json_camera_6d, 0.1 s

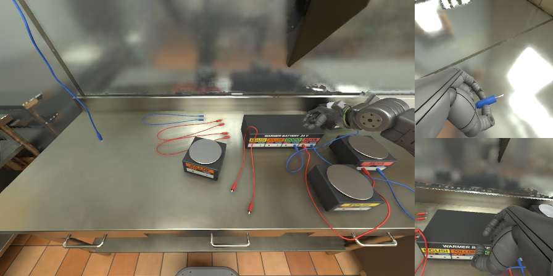R 355 -51 552, -51 44 74, 34 -69 64, 8, tips 15 24 90, 15 54 92, 6 36 62, -8 34 55, -18 33 50. L -330 -527 7, 42 -87 26, 90 37 -23, 2, tips 14 -28 90, 16 -47 92, 5 -38 54, -8 -35 48, -18 -35 44. Base. Head 0 45. Camera 565, 0 -71 -71
{"right": {"position": [0.355, -0.051, 0.552], "rotation": [-0.793, -0.576, -0.196, 0.339, -0.685, 0.644], "gripper": 0.008, "thumb": [0.015, 0.024, 0.090], "index": [0.015, 0.054, 0.092], "middle": [0.006, 0.036, 0.062], "ring": [-0.008, 0.034, 0.055], "little": [-0.018, 0.033, 0.050]}, "left": {"position": [-0.330, -0.527, 0.007], "rotation": [-0.098, -0.332, -0.938, 0.901, 0.371, -0.226], "gripper": 0.002, "thumb": [0.014, -0.028, 0.090], "index": [0.016, -0.047, 0.092], "middle": [0.005, -0.038, 0.054], "ring": [-0.008, -0.035, 0.048], "little": [-0.018, -0.035, 0.044]}, "base": [0.000, 0.000, 0.000], "head": [-0.001, 0.784]}

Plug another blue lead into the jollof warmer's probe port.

{"right": {"position": [0.354, -0.052, 0.552], "rotation": [-0.794, -0.575, -0.195, 0.339, -0.686, 0.644], "gripper": 0.009, "thumb": [0.015, 0.024, 0.090], "index": [0.014, 0.054, 0.091], "middle": [0.006, 0.036, 0.062], "ring": [-0.008, 0.034, 0.055], "little": [-0.018, 0.033, 0.049]}, "left": {"position": [-0.333, -0.527, 0.008], "rotation": [-0.100, -0.333, -0.938, 0.901, 0.370, -0.227], "gripper": 0.000, "thumb": [0.015, -0.031, 0.089], "index": [0.016, -0.043, 0.090], "middle": [0.005, -0.038, 0.054], "ring": [-0.009, -0.036, 0.047], "little": [-0.018, -0.035, 0.044]}, "base": [0.000, 0.000, 0.000], "head": [-0.003, 0.785]}
